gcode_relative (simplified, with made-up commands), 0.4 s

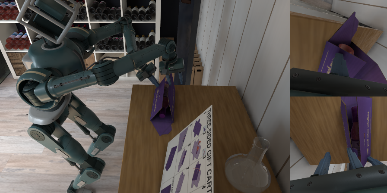R 604 36 171, 25 10 -96, -97 -3 -26, 46. L 500 156 54, 66 -14 -74, 75 16 64, 0. Base. Camera 608 -882 834, -13 76 -64, 99 16 -1

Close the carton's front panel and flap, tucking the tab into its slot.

T1 G91 G1 X-22.6 Y-0.6 Z-8.6 A0.0 B0.1 C-1.0 S45.6
T2 G91 G1 X0.0 Y0.0 Z0.0 A0.0 B0.0 C0.0 S3.7
